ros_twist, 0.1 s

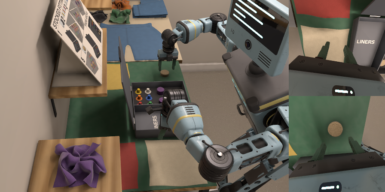R 385 -489 72, 0 3 -100, -99 -12 0, 72. L 506 62 141, 18 -3 -98, -19 -98 0, 46. Base. Camera 701 902 1126, -10 -73 -67, -99 10 3

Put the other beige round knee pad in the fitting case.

right_twist: {linear: {x: 0.006, y: -0.097, z: -0.052}, angular: {x: -0.13, y: -0.02, z: -0.12}}
right_gripper: {position: 0.072}
left_twist: {linear: {x: 0.000, y: 0.000, z: 0.000}, angular: {x: 0.00, y: 0.00, z: 0.00}}
left_gripper: {position: 0.045}
cmd_vel: {linear: {x: 0.000, y: 0.000}, angular: {z: 0.00}}
